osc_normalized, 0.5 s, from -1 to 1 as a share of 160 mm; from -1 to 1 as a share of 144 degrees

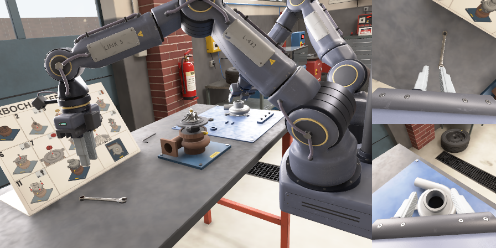R 546 -364 75, 55 -54 -64, -71 -71 -1, 70. L 509 479 139, 0 -1 -100, 43 -90 1, 22. Base. Camera -55 775 394, 61 -73 -32, -78 -61 -10

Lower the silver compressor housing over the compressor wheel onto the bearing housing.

[-0.012, -0.002, -0.102, 0.000, 0.000, 0.000, 0.46, 0.000, 0.000, 0.000, 0.000, 0.000, 0.000, 0.60, 0.000, 0.000, 0.000]
